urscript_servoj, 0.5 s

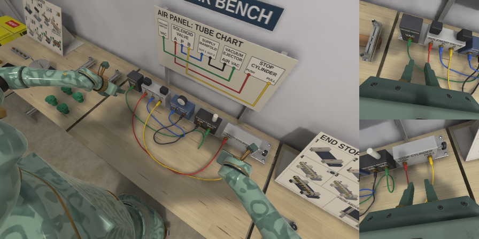R joints 104 64 -117 118 66 -64 -92, 518 -306 162, 59 0 -81, 0 -100 0, 28. L joints 78 67 -85 117 68 -75 -98, 519 316 163, 58 1 -81, 1 -100 -1, 28. Torso joints 384. Base. Camera 193 -231 811, 46 27 -85, 56 -83 4
servoj([1.8071, 1.1126, -2.0356, 2.0555, 1.1485, -1.1083, -1.6017]) # right
rq_move(191) # right
servoj([1.3532, 1.1650, -1.4858, 2.0479, 1.1926, -1.3016, -1.7145]) # left
rq_move(190) # left
set_torso([0.384])
set_base([0.000, 0.000, 0.0000])

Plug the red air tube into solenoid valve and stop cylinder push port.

servoj([1.8570, 1.2415, -2.0352, 2.1374, 1.2000, -1.1353, -1.6836]) # right
servoj([1.3701, 1.2760, -1.4684, 2.1390, 1.2437, -1.3086, -1.7455]) # left
set_base([0.000, 0.000, 0.0002])
